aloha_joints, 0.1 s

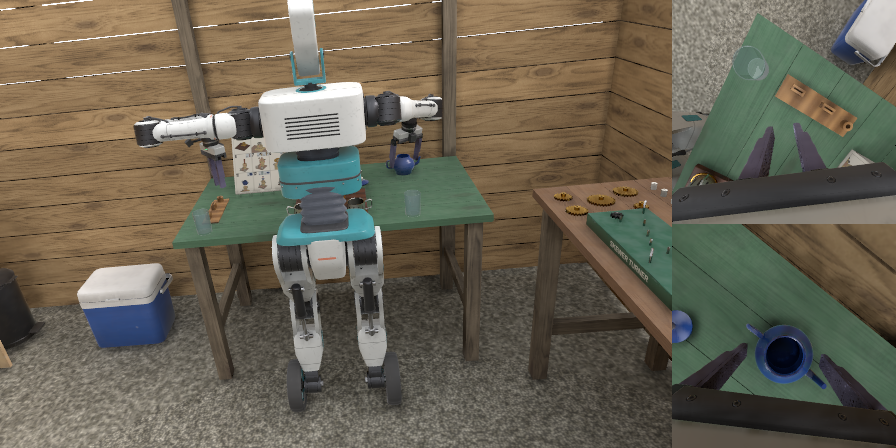R joints 72 40 -85 52 -91 62 -21, 634 -352 800, 22 13 -97, 51 -86 0, 127. L joints 81 96 -90 124 86 -81 -23, 310 429 896, 1 -1 -100, 77 63 0, 35. Torso joints 372. Base. Camera -1606 -114 1619, 89 4 -45, 0 -100 -10
[1.410, 1.679, -1.570, 2.159, 1.498, -1.421, -0.399, 0.27, 1.263, 0.701, -1.488, 0.904, -1.590, 1.090, -0.359, 0.99, 0.372, 0.000, 0.000, 0.000]

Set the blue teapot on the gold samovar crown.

[1.410, 1.680, -1.570, 2.159, 1.498, -1.421, -0.399, 0.27, 1.232, 0.658, -1.486, 0.836, -1.588, 1.055, -0.387, 0.99, 0.372, 0.000, 0.000, 0.000]
